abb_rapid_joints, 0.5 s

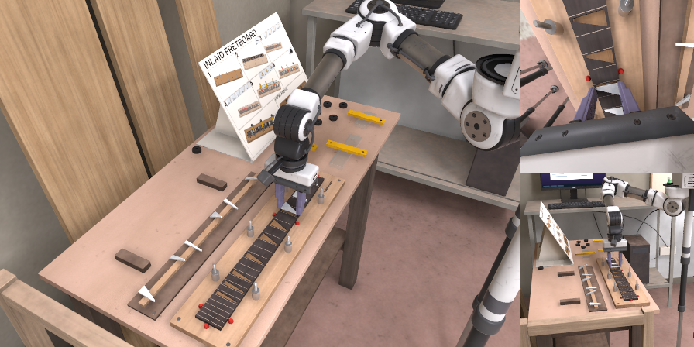R joints 28 105 -100 124 -83 73 -1, 577 214 42, 0 0 -100, 100 9 0, 38. Torso joints 618. Base. Camera 175 887 753, 46 -64 -62, -82 -57 -2
MoveAbsJ [28.0,105.0,-100.2,124.2,-82.9,73.3,-1.4], vmax, fine, tool0;
g_MoveTo 38.4;
Set_torso [617.6];
Set_base [0.0,0.0,0.0];

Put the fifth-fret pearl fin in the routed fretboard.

MoveAbsJ [27.9,104.9,-100.6,124.3,-83.2,73.2,-1.3], vmax, fine, tool0;
g_MoveTo 32.5;
Set_base [0.0,-0.1,0.0];
